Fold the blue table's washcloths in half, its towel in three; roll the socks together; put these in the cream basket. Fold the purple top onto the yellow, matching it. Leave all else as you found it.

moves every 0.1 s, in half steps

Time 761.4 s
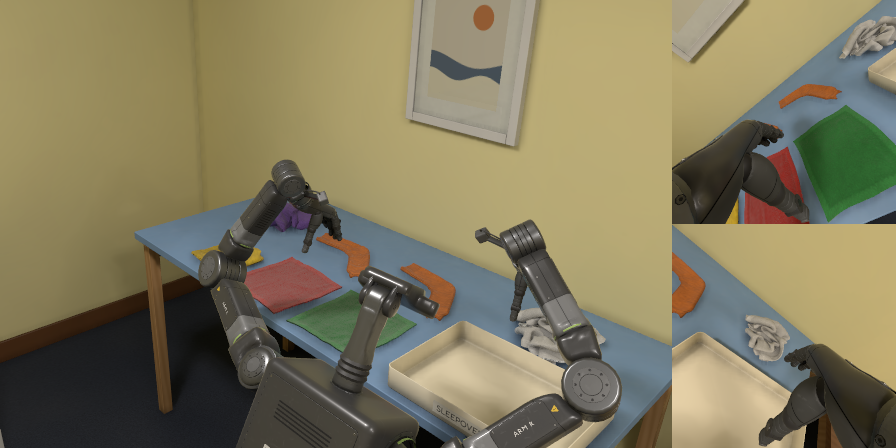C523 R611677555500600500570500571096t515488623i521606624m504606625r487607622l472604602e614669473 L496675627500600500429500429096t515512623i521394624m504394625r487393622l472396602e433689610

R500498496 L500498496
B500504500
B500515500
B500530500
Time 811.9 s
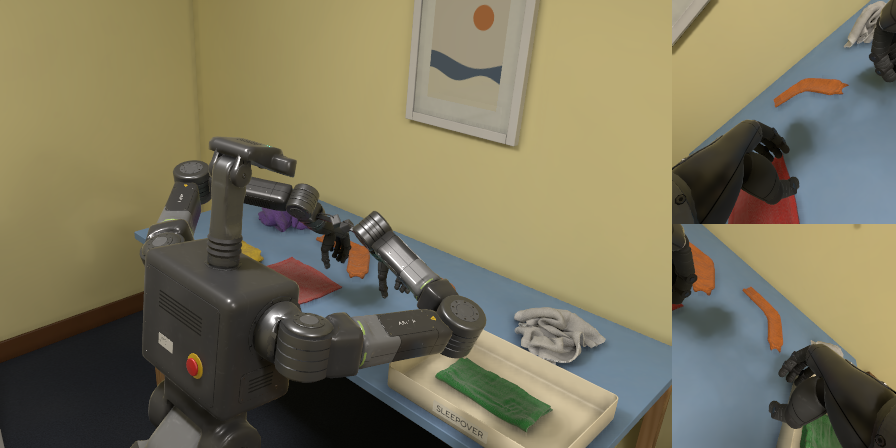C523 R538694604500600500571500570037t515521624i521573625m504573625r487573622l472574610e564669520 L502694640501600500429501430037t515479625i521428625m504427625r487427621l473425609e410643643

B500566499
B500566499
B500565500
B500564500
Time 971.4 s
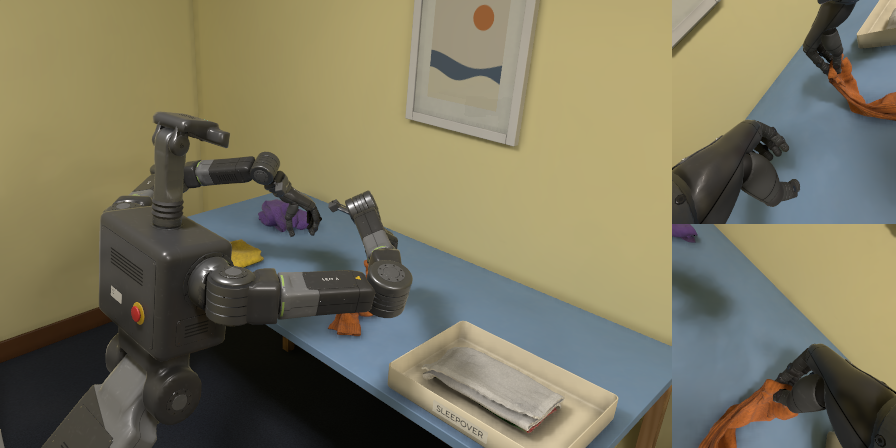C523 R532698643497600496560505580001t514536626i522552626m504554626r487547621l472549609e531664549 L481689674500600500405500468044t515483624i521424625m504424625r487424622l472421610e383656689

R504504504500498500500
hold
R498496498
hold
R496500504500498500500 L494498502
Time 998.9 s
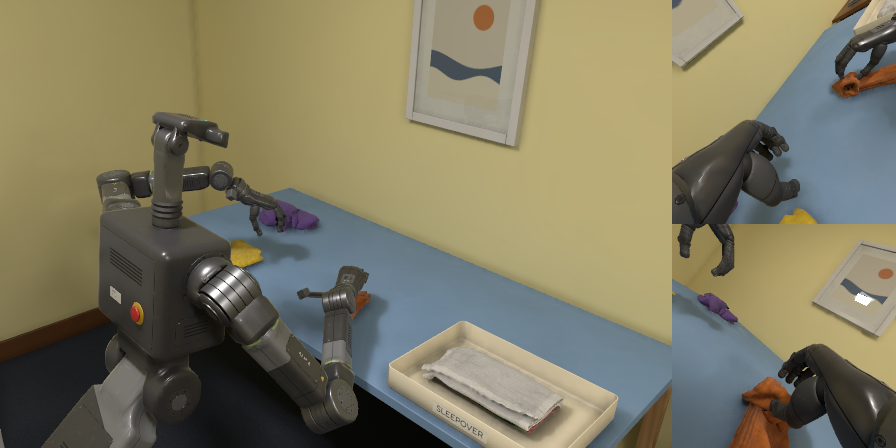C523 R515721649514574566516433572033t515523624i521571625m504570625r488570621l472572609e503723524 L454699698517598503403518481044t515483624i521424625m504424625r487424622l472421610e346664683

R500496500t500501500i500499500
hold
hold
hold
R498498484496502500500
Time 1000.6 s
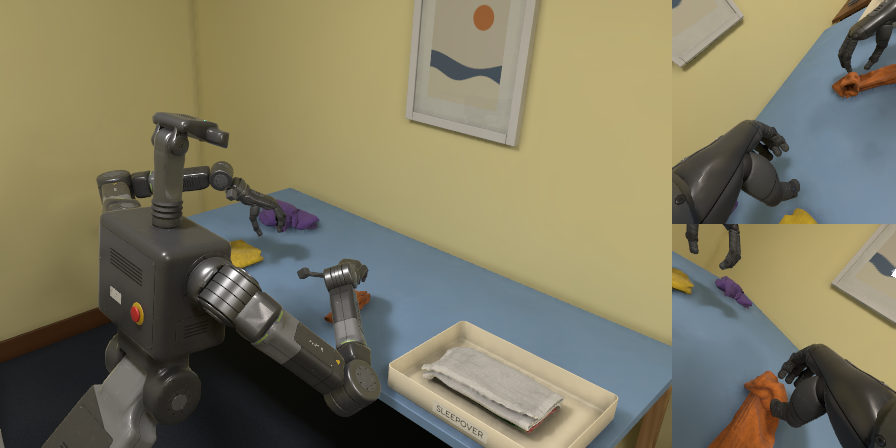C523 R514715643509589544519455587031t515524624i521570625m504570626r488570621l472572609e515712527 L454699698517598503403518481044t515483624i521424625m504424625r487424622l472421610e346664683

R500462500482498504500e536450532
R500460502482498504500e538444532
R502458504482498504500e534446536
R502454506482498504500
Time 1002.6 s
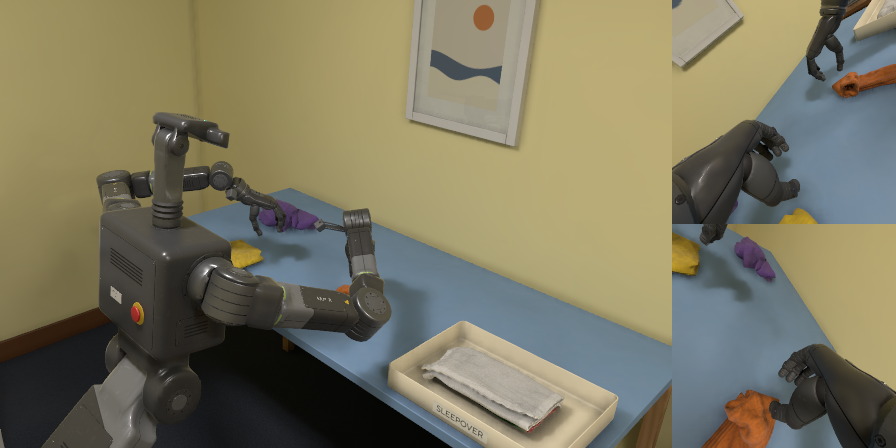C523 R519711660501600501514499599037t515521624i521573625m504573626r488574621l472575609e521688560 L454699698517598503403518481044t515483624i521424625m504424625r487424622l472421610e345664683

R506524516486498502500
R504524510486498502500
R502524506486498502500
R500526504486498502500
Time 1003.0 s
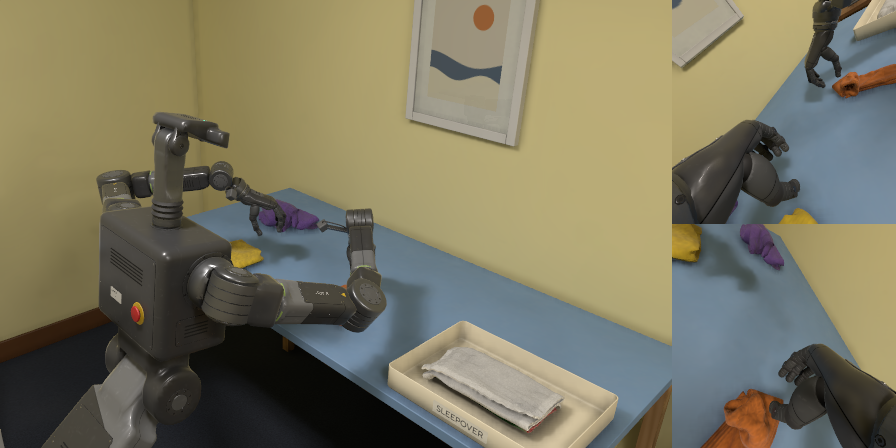C523 R519716662499600491512509599037t515521624i521573625m504573626r488574621l472575609e519686567 L454699698517598503403518481044t515483624i521424625m504424625r487424622l472421610e345664683

R500530500486498502500
R500534496486500502500e494488516
R500536494488500502500e498486510
R500534494490500502500e500486508
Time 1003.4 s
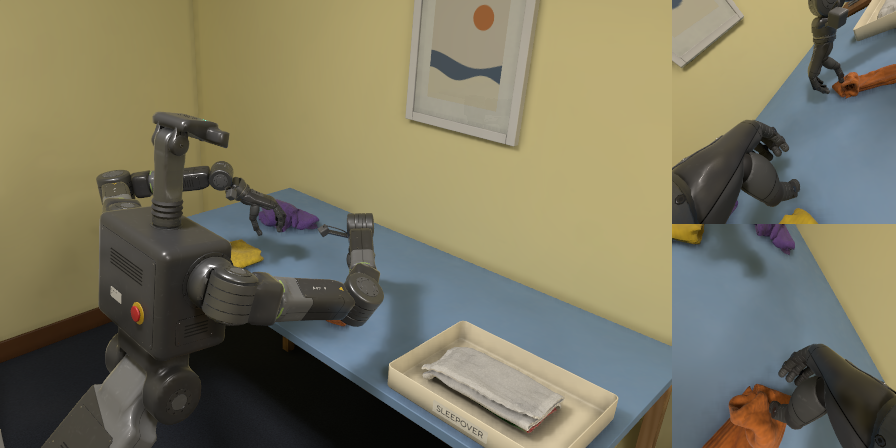C523 R519724662498598481512519598037t515521624i521573625m504573626r488574621l472575609e518684570 L454699698517598503403518481044t515483624i521424625m504424625r487424621l472421610e345664683

R498534492e502492500
R498530490e506494492
R500518492e506496492
R500508494
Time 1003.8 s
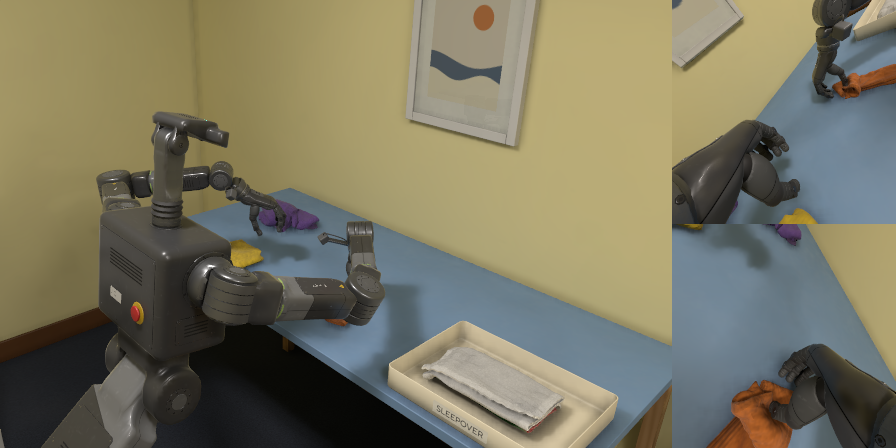C523 R519729661497598480512520597037t515521624i521573625m504573626r488574621l472575609e518683569 L454699698517598503403518481044t515483624i521424625m504424625r487424621l472421610e345663683

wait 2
Rt500503500i500498500m500497500r500499500l500497500
Rt500505500i500495500m500494500r500496500l500495500
Rt500505500i500495500l500495500
Rt500504500i500495500m500494500r500496500l500495500
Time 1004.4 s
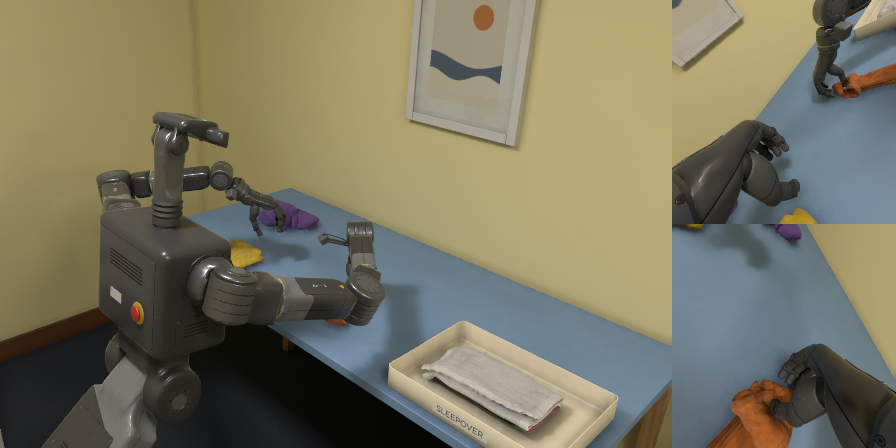C523 R519729661497598480512520597029t515524624i521569625m504568626r488571621l472571609e519683569 L454699698517598503403518481044t515483624i521424625m504424625r487424622l472421610e345664683

Rt500504500i500495500m500494500r500496500l500495500
Rt500504500i500495500m500494500r500496500l500495500
Rt500504500i500495500m500494500r500496500l500495500
Rt500504500i500495500m500494500r500496500l500495500
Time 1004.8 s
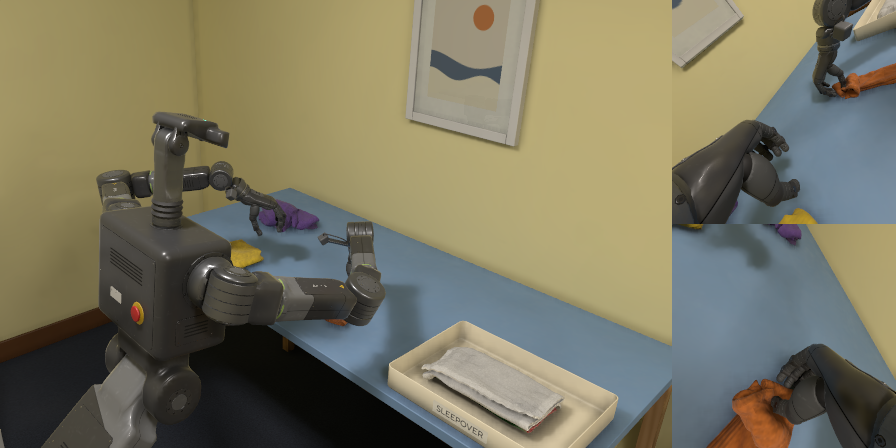C523 R519729661497598480512520597018t515528624i521563626m504561626r488566621l472565609e519683569 L454699698517598503403518481044t515483624i521424625m504424625r487424622l472421610e345664683

Rt500504500i500495500m500494500r500496500l500495500
Rt500505500i500494500m500494500r500496500l500495500
Rt500505500i500494500m500494500r500496500l500495500
Rt500505500i500494500m500494500r500496500l500495500
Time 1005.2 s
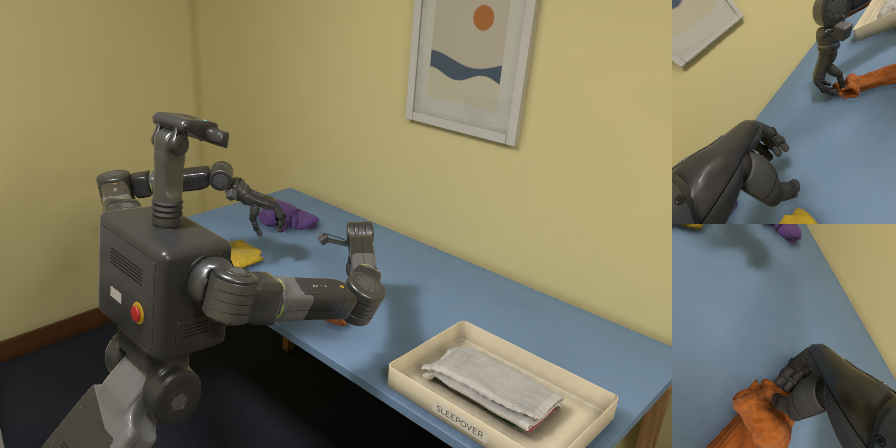C523 R519729661497598480512520597007t515533625i521556626m504554626r488561621l472559609e519683569 L454699698517598503403518481044t515483624i521424625m504424625r487424622l472421610e345664683

Rt500506500i500494500m500494500r500496500l501495500
Rt500506500i500494499m500494499r500496500l501495500
Rt500507499i500493498r500496500l500495500
Rt501506499i500496499m500497499r500495500l500495500
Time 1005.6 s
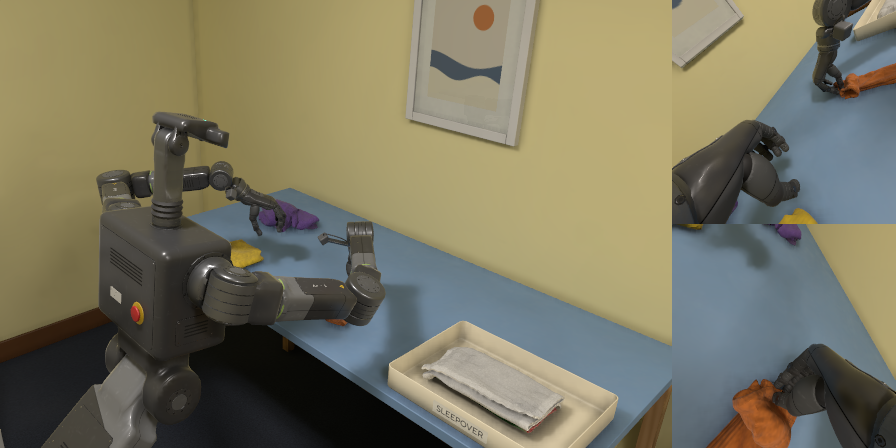C523 R519729661497598480512520597001t514534626i521551626m504550627r488556621l472552609e519683569 L454699698517598503403518481044t515483624i521424625m504424625r487424622l472421610e345664683

Rt502516495i499492497m501494497r500491500
Rt503527489i498487494m501491495
Rt504536483i497481491m501488493
hold
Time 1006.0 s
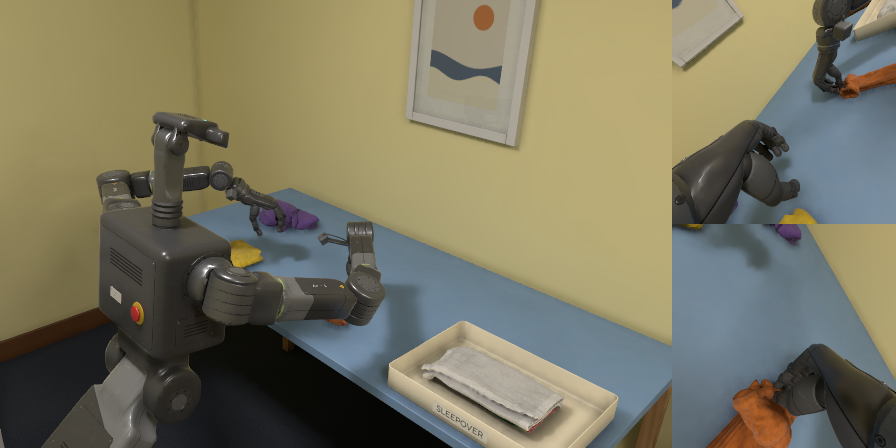C523 R519729661497598480512520597000t515536625i521550626m505550627r488548621l472549609e519683569 L454699698517598503403518481044t515483624i521424625m504424625r487424622l472421610e345664683

Rr500499500
Ri497482492
hold
hold
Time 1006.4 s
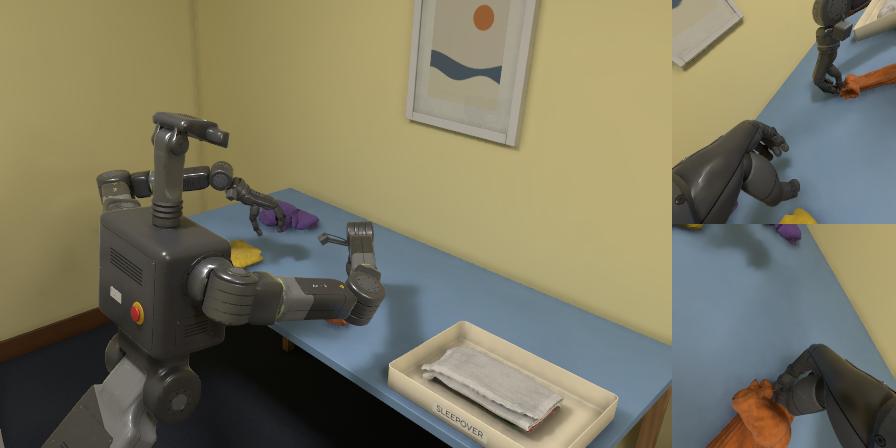C523 R519729661497598480512520597000t516536625i521549625m508550627r488547622l472549609e519683569 L454699698517598503403518481044t515483624i521424625m504424625r487424622l472421610e345664683

hold
hold
R500488494508502498500m497488494
R500476490518502496500
R498470486524504496500
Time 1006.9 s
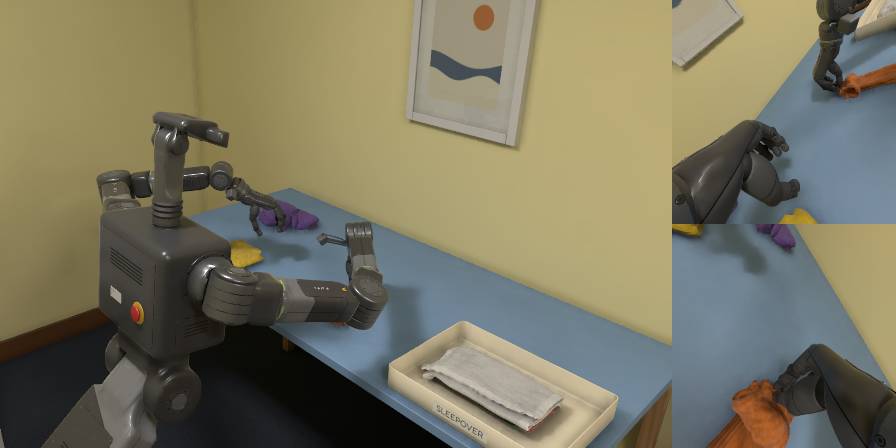C523 R519726660499599487513513598000t515536625i521549625m507549627r488547621l472549609e520683565 L454699698517598503403518481044t515483624i521424625m504424625r487424622l472421610e345664683

R498470484524504496500
R496474482524504496500
R496476484524504496500m498488493
R496476482522504498500
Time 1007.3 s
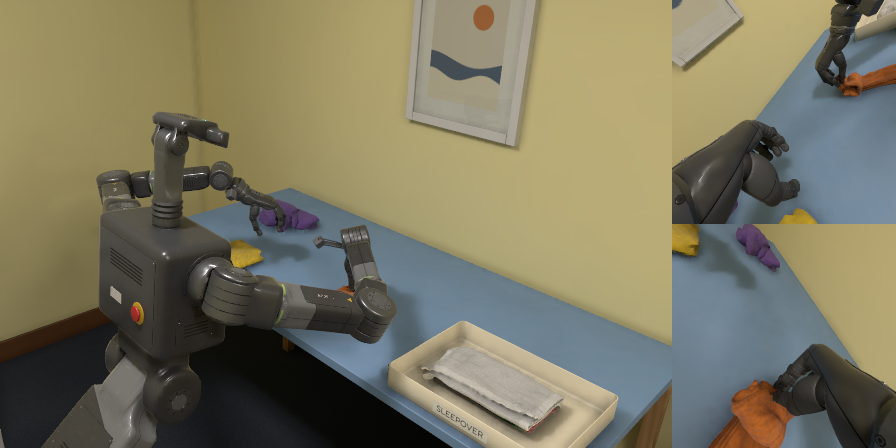C523 R518722658501600504516496599000t515536625i521549625m508550627r488547621l472549609e524686556 L454699698517598503403518481044t515483624i521424625m504424625r487424622l472421610e345664683

R494478480520506498500
R494478478520508496500
R492480478520510496500
R492480476520508496500
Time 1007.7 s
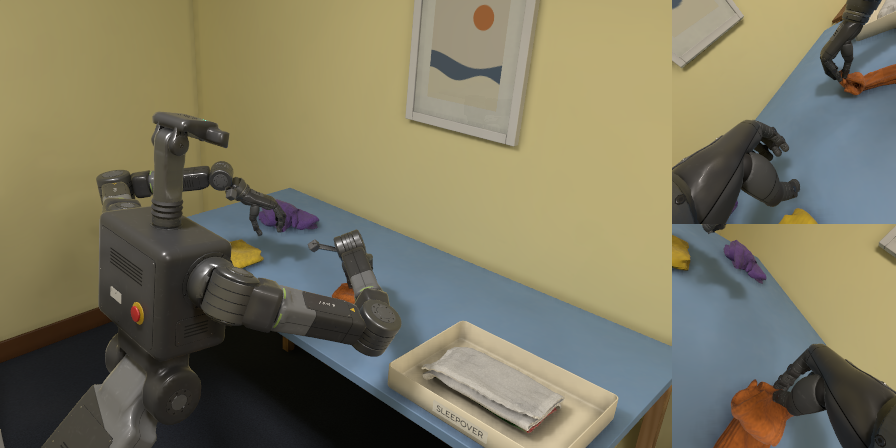C523 R517718655505598517521482596000t515536625i521549625m508550627r488547621l472549609e526688548 L454699698517598503403518481044t515483624i521424625m504424625r487424622l472421610e345664683

R490482474518508496500
R490484472518508496500
R490486474518508496500
R494490482512506498500
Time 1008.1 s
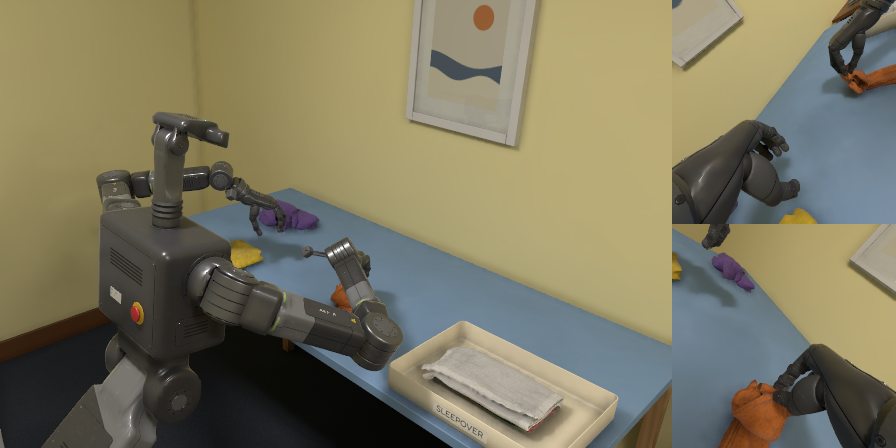C523 R515715650509595529526470592000t515536625i521549625m508550627r488547621l472549609e526692540 L454699698517598503403518481044t515483624i521424625m504424625r487424622l472421610e345664683

hold
hold
R500500498
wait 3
R502500498
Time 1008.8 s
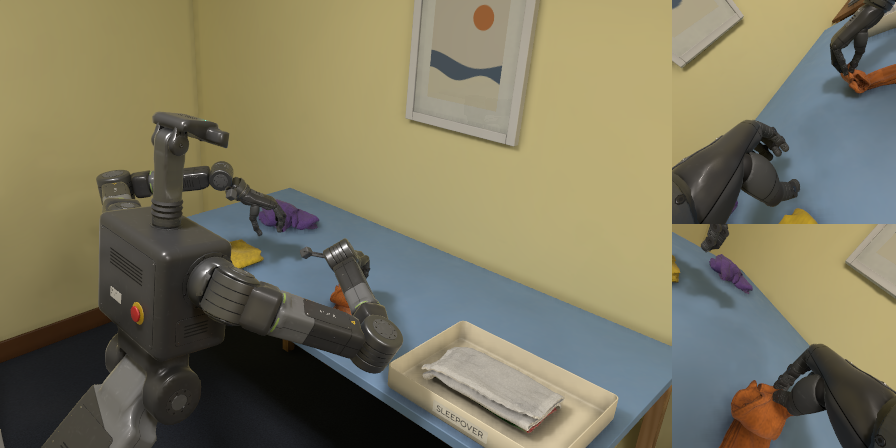C523 R515715650509595530526469591000t515536625i521549625m508550627r488547621l472549609e526693538 L454699698517598503403518481044t515483624i521424625m504424625r487424622l472421610e345664683

hold
hold
hold
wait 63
Re490520502
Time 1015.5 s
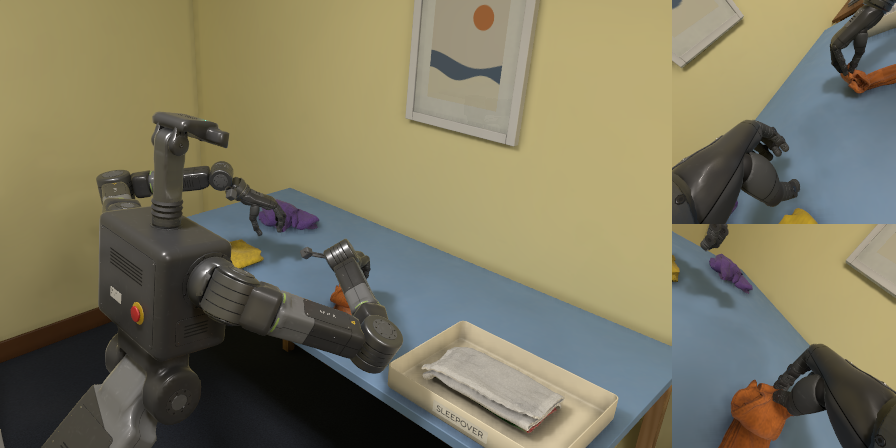C523 R516715650509595530526469592000t515536625i521549625m508550627r488547621l472549609e526693538 L454699698517598503403518481044t515483624i521424625m504424625r487424622l472421610e345664683

Re476546506
Re462564512
Re456568516
Re450566518
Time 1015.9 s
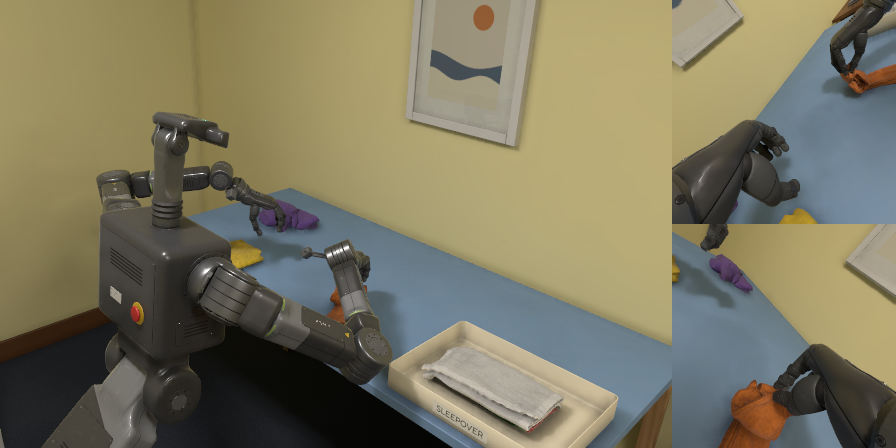C523 R516715650508595530526469592000t515536625i521549625m508550627r488547621l472549609e520703540 L454699698517598503403518481044t515483624i521424625m504424625r487424621l472421610e345664683

Re446564522
Re442560526
Re438558530
Re444546528
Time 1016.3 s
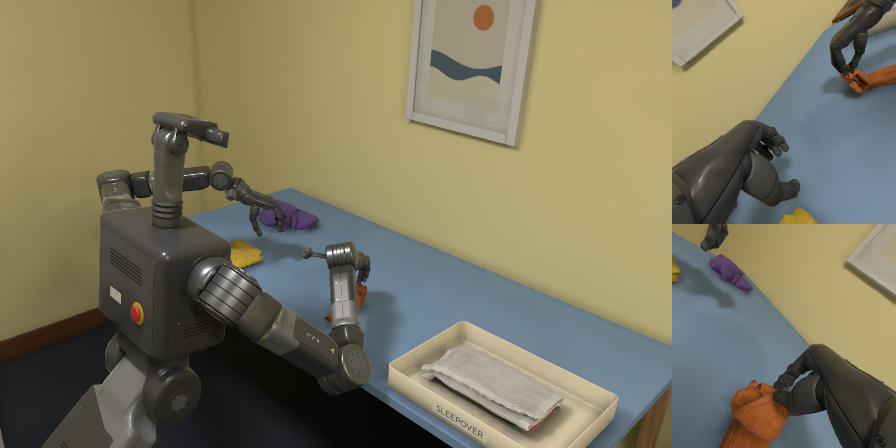C523 R516715650508595530526469592000t515536625i521549625m508550627r488547621l472549609e509716545 L454699698517598503403518481044t515483624i521424625m504424625r487424622l472421610e345664683

hold
hold
hold
hold
hold
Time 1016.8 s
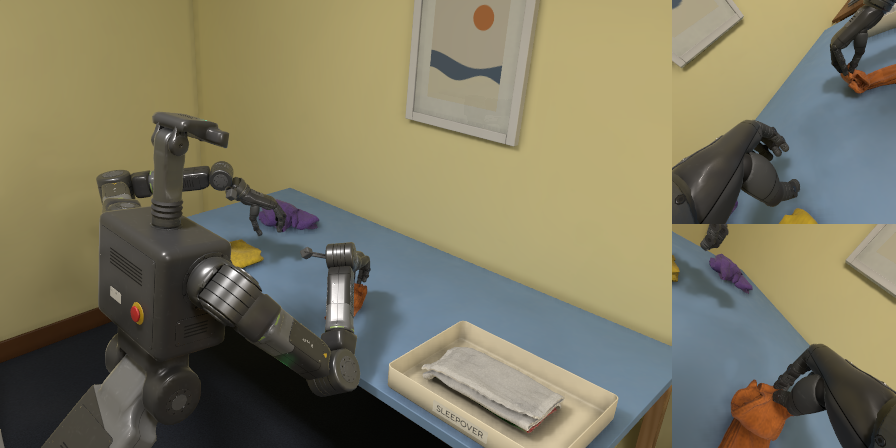C523 R516715650509595530526469591000t515536625i521549625m508550627r488547621l472549609e505719547 L454699698517598503403518481044t515483624i521424625m504424625r487424622l472421610e346664683

R494496488504502498500
R490496476506502498500e504506472
R488496470508504498500e508504464
R490496472508504498500e510500464
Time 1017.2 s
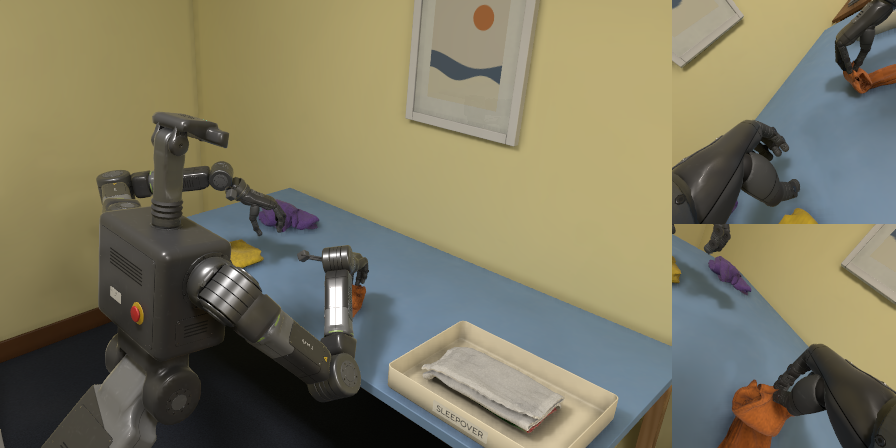C523 R514715647510594532527466590000t515536625i521549625m508550627r488547621l472549609e505719543 L454699698517598503403518481044t515483624i521424625m504424625r487424622l472421610e346664683

R490498474508504498500e506502466
R490498476506502498500e506502466
R490498476508502498500e506500468
R492498476506504498500e506500466
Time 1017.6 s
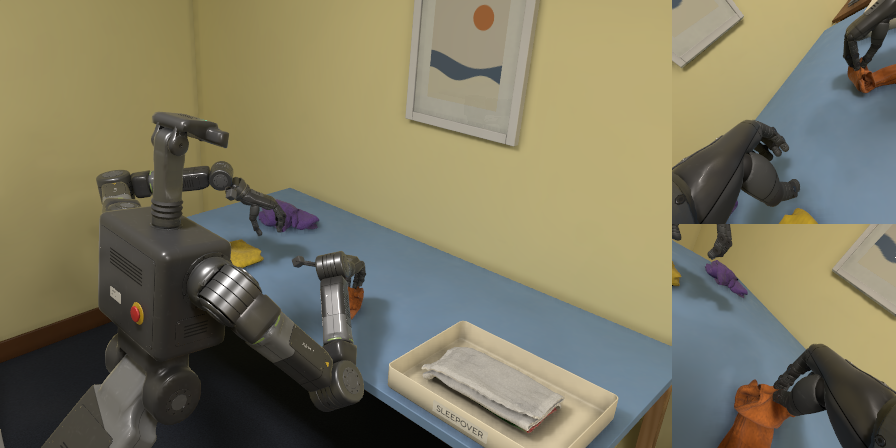C523 R512714642513592537528461588000t515536625i521549625m508550627r488547621l472549609e507720536 L454699698517598503403518481044t515483624i521424625m504424625r487424622l472421610e345664683

R490502476e506498470
R492502478502502500500e508494474
R492506480502502500500e510496474
R492510480e508496476
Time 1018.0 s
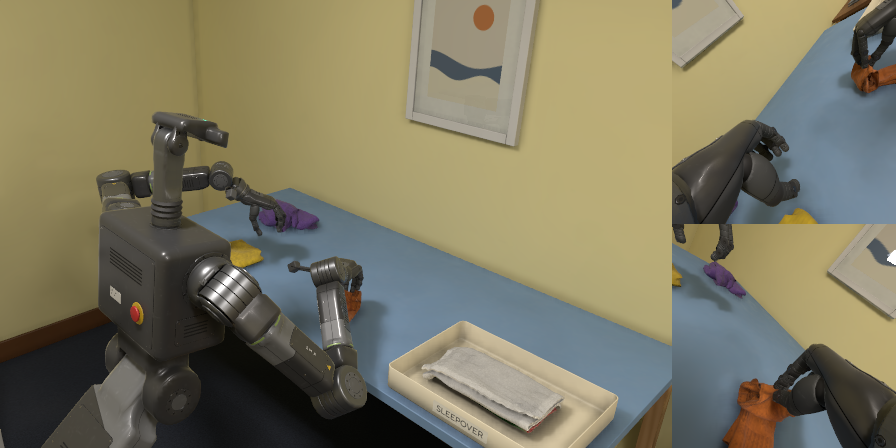C523 R511715638514591539530459586000t515536625i521549625m508550627r488547621l472549609e508719530 L454699698517598503403518481044t515483624i521424625m504424625r487424622l472421610e346664683

R492514480500502500500e500502478
R492516480500504500500e492506478
R492520480
R492520482500502500500
